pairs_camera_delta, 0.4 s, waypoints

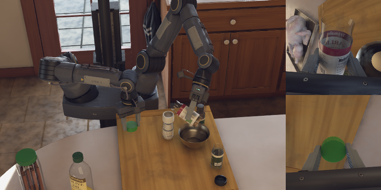R -47 124 1834, 3 80 60, -91 28 -32, 48. L 174 85 1711, -36 93 -8, 9 12 99, 49. Camera 1303, -2 -80 -60

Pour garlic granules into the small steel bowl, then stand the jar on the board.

R: position x=+2 y=+49 z=+38 rotation rx=+0.0 ry=-0.2 rz=+0.3 grip=-10 | L: position x=+51 y=+15 z=+2 rotation rx=-2.6 ry=+13.0 rz=-10.6 grip=-10
